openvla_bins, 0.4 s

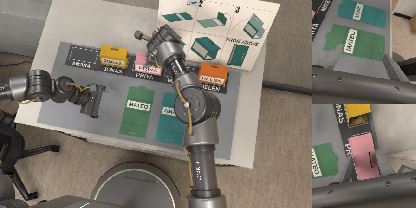R -32 -182 1089, -33 16 93, 19 -95 23, 50. L -158 13 1031, 76 29 58, -19 95 -23, 90. Base. Camera 1879, -1 -23 -97

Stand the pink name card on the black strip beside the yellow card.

122 123 129 128 128 128 110 128 128 128 128 128 128 210 128 128 128
